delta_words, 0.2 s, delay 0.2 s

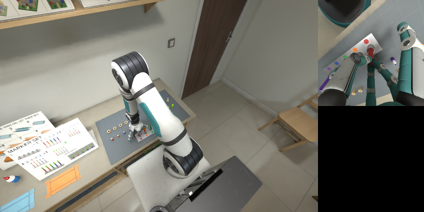R -167 889 413, 0 100 0, -55 0 84, 3, tips 0 -9 145, 89 -29 145, 6 7 145, -6 8 146, -88 -29 145. Base. Camera 1000, 0 80 60, 100 0 0

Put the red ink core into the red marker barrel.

R down 2 tipaway 0 open 4t500498500i500500501m501501500r500501500l500500500 B500500500
